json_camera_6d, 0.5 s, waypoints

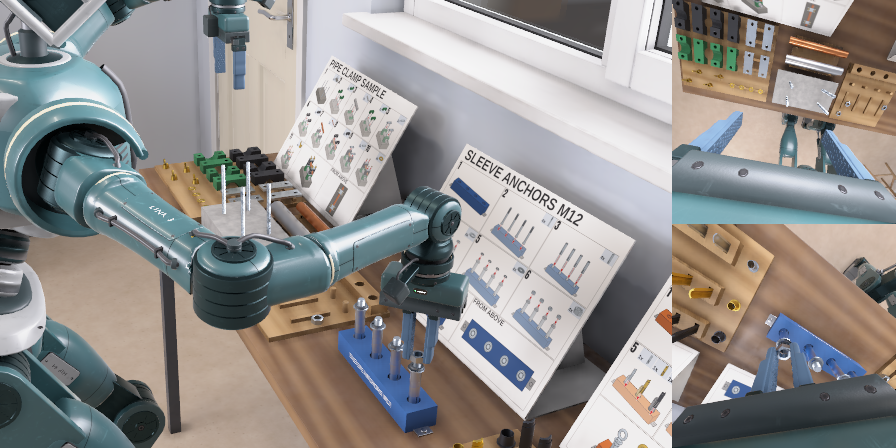R 114 176 1221, -4 91 42, -94 -18 29, 18. L -204 -286 1682, -3 91 42, 40 40 -82, 110. Base. Camera 1547, 4 -91 -42
{"right": {"position": [0.114, 0.176, 1.221], "rotation": [-0.335, 0.381, -0.862, -0.941, -0.177, 0.288], "gripper": 0.018}, "left": {"position": [-0.204, -0.286, 1.682], "rotation": [0.915, -0.141, 0.378, 0.402, 0.400, -0.824], "gripper": 0.110}, "base": [0.000, 0.000, 0.000]}

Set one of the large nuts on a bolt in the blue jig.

{"right": {"position": [0.114, 0.176, 1.220], "rotation": [-0.998, -0.019, -0.062, -0.048, -0.424, 0.904], "gripper": 0.000}, "left": {"position": [-0.204, -0.287, 1.682], "rotation": [0.915, -0.142, 0.377, 0.401, 0.400, -0.824], "gripper": 0.110}, "base": [0.000, 0.000, 0.000]}
